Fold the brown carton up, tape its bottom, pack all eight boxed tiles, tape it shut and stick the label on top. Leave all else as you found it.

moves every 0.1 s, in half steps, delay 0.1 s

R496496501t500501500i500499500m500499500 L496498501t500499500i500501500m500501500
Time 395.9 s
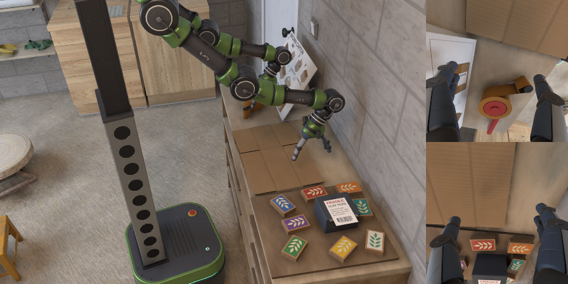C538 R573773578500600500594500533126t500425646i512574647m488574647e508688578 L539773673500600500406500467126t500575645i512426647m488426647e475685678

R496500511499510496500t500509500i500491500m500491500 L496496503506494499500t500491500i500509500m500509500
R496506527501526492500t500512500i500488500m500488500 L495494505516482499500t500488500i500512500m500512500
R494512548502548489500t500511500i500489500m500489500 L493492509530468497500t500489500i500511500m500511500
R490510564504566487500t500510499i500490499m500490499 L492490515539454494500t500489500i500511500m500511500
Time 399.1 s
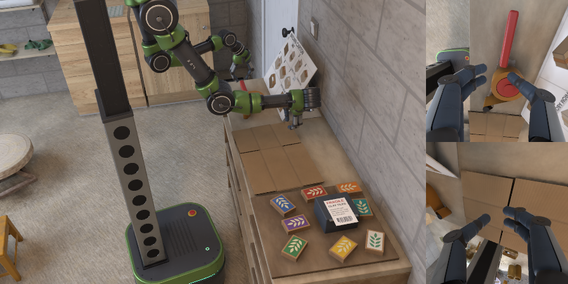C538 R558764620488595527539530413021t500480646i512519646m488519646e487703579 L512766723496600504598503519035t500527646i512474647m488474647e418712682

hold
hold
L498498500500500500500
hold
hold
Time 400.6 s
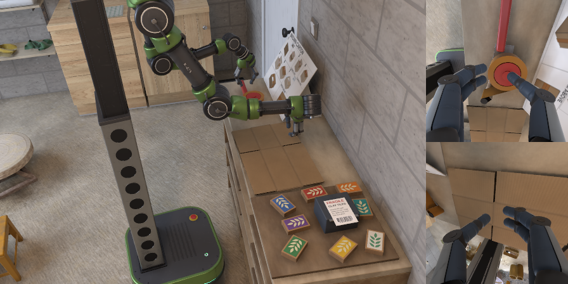C538 R557764602490596527533529410022t500480646i512519646m488519646e483703564 L518767709497600503599503513035t500527646i512474647m488474647e421712671

B481452450
B485461459
B490474472
hold
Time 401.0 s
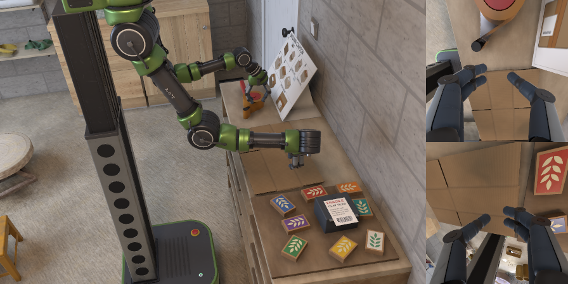C538 R551765555494595530520531407022t500480646i512519646m488519646e473703532 L528765666497600506600503498035t500527646i512474647m488474647e427712647

hold
hold
hold
hold
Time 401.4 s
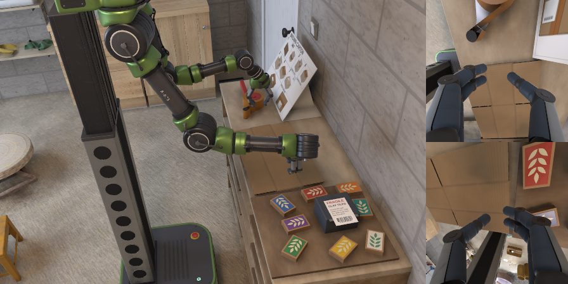C538 R550764553494595529518530406022t500480646i512519646m488519646e471703528 L529766665497600505600503496035t500527646i512474647m488474647e428712644

hold
hold
hold
hold
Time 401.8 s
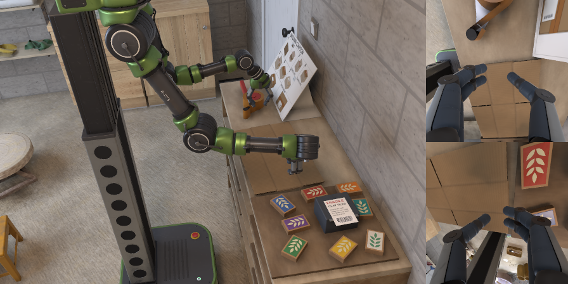C538 R550764551494595530518530406022t500480646i512519646m488519646e471703528 L529766662497600505600503496035t500527646i512474647m488474647e428712644

hold
R499500506 L495502507
R497500505 L493502505
R496500503
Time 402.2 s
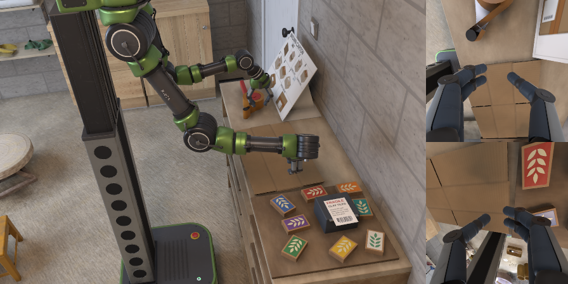C538 R550765552494595529518530406022t500480646i512519646m488519646e471703528 L529766664497600505600503496035t500527646i512474647m488474647e428712644

L494500501
hold
hold
hold
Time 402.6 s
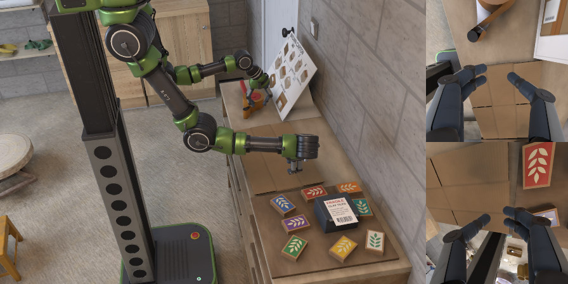C538 R550765552494595530518530406022t500480646i512519646m488519646e471703528 L528766664497600505600503496035t500527646i512474647m488474647e427712644

R498502500 L498502500
R496516501e502516500 L498516500e504516501
R496534501e502534500 L498534500e504534501
R496552501e504548499 L498552500e504550501
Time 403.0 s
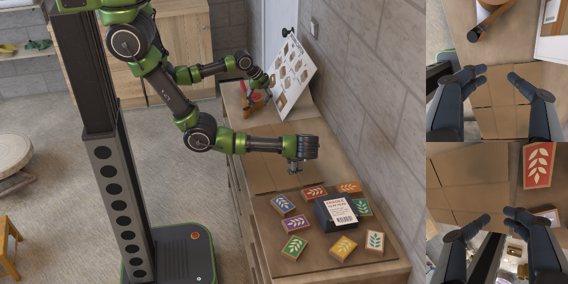C538 R550766552494595530518530406022t500480646i512519646m488519646e471703528 L528767664497600505600503496035t500527646i512474647m488474647e427712644

R498560500e506552499 L500560500e504554501
R500560500e506552499 L498560500e502554502
R500554500e504552499 L498554500e502554500
R498542500e502554500 L498542498e502554500
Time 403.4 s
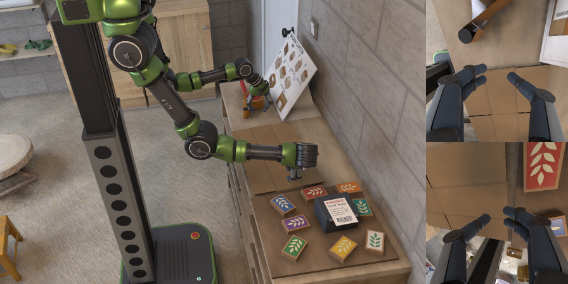C538 R550775552494595530518530406022t500480646i512519646m488519646e471712528 L529777664497600505600503496035t500527646i512474647m488474647e428721644

Re500538500 L498526498e502538502
R496510501
hold
hold
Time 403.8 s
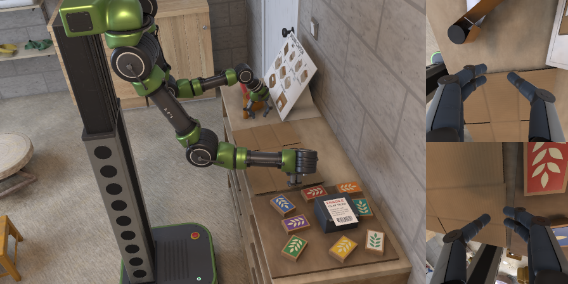C538 R550781552494595530518530406022t500480646i512519646m488519646e471719528 L528783664497600505600503496035t500527646i512474647m488474647e427728644

hold
hold
R511500520491502493500t500497500i500504500m500504500 L498498500
R524500545482502487500t500489500i500511500m500511500
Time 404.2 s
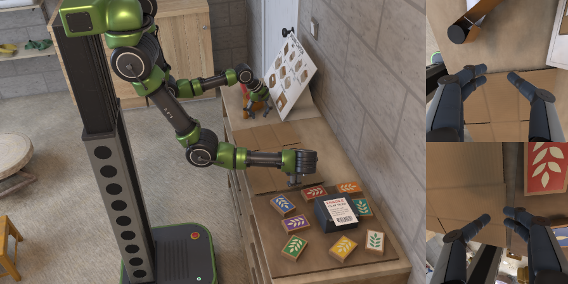C538 R550781553494595529518530406022t500480646i512519647m488519646e471719528 L528783664497600505600503496035t500527646i512474647m488474647e428728644

R541502576472504480500
R553502599465506473500
R561504614460508468500
R564504619456510467500
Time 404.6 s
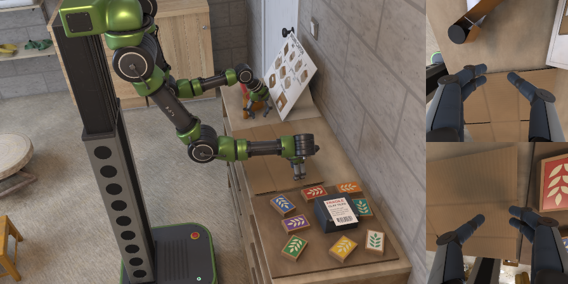C538 R557782565506599513518512402042t500469646i512529647m488529647e471719534 L528782664497600505600503496035t500527646i512474647m488474647e428728644

R566504621456510467500
R566504619456510467500
R566506619456508467500
R563508613458508466500
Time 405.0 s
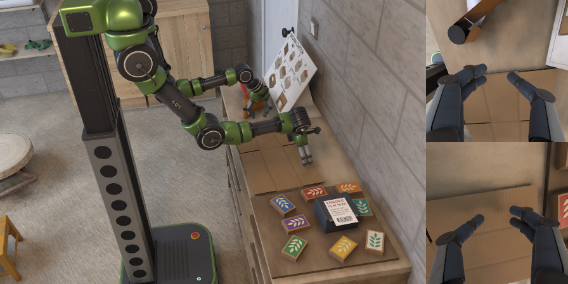C538 R569783584524596486511483402043t500469646i512530647m488530647e476716546 L528783664497600505600503496035t500527646i512474647m488474647e428728644

R550514595467506471500
R534524571476504478500
R515536540486502486500
R497540517
